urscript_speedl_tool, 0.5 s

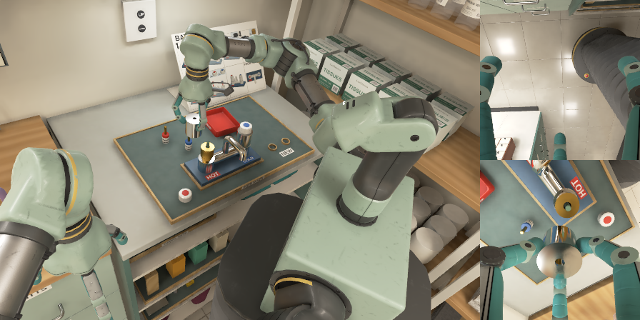R -50 605 769, 0 100 0, -51 0 -86, 46, tips 0 -31 146, 27 15 147, -27 15 146. L -175 547 250, 0 100 0, 42 0 91, 142, tips 0 82 147, 71 -41 147, -71 -41 147. Base. Camera 818, 10 69 71, 99 -14 0

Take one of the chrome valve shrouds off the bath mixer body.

speedl(in_tool([-0.107, 0.046, 0.223, 0.00, 0.01, 0.60]), a=5) # right
rq_move(200) # right
set_thumb([0.000, 0.000, 0.000]) # right
set_index([0.000, 0.000, 0.000]) # right
set_middle([0.000, 0.000, 0.000]) # right
speedl(in_tool([0.001, -0.001, 0.000, 0.00, 0.00, 0.00]), a=5) # left
rq_move(0) # left
set_thumb([0.000, 0.000, 0.000]) # left
set_index([0.000, 0.000, 0.000]) # left
set_middle([0.000, 0.000, 0.000]) # left
set_base([0.000, 0.000, 0.000])
